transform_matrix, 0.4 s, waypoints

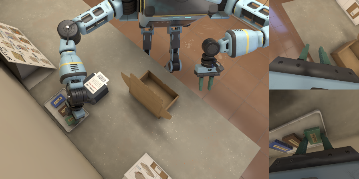R 608 -561 20, 23 -34 -91, 84 54 1, 45. L 518 120 129, 64 1 -77, 2 -100 0, 34. Base. Camera 893 -263 1039, -39 3 -92, 5 100 1
right matrix: -0.491 0.841 0.227 0.608 0.770 0.541 -0.338 -0.561 -0.407 0.008 -0.913 0.020; gripper: 0.045
left matrix: 0.768 0.019 0.640 0.518 0.014 -1.000 0.012 0.120 0.640 0.000 -0.768 0.129; gripper: 0.034
base: 0.000 0.000 0.000

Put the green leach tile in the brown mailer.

right matrix: -0.491 0.841 0.226 0.608 0.770 0.541 -0.338 -0.559 -0.407 0.008 -0.913 0.028; gripper: 0.035
left matrix: 0.768 0.019 0.640 0.518 0.014 -1.000 0.012 0.119 0.640 0.000 -0.768 0.129
